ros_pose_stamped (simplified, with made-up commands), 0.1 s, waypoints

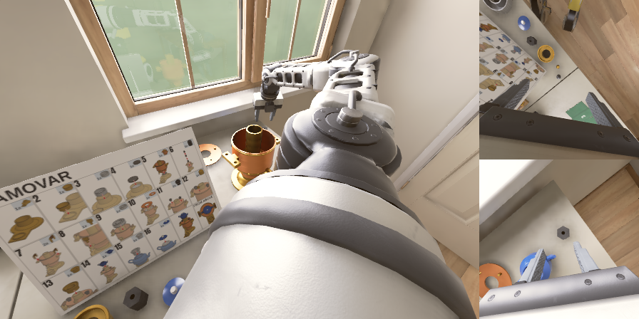R 264 -752 123, 15 -25 -96, -86 -51 0, 55. L 390 103 320, 0 0 -100, 0 100 0, 110. Base. Head -66 43. Camera 74 -75 527, 30 -66 -69, -91 -41 0
right_pose: {position: {x: 0.2640, y: -0.7517, z: 0.1229}, orientation: {x: 0.859, y: -0.490, z: 0.126, w: 0.073}}
right_gripper: {position: 0.0547}
left_pose: {position: {x: 0.3899, y: 0.1027, z: 0.3202}, orientation: {x: 0.000, y: 1.000, z: 0.000, w: 0.000}}
left_gripper: {position: 0.1100}
base: {forward: 0.0000, left: 0.0000, turn_left: 0.000}
head: {pan: -1.143, tilt: 0.758}

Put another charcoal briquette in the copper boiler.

right_pose: {position: {x: 0.2676, y: -0.7795, z: 0.0864}, orientation: {x: 0.810, y: -0.567, z: 0.123, w: 0.087}}
left_pose: {position: {x: 0.3902, y: 0.1020, z: 0.3203}, orientation: {x: 0.000, y: 1.000, z: 0.000, w: 0.000}}
head: {pan: -1.140, tilt: 0.758}
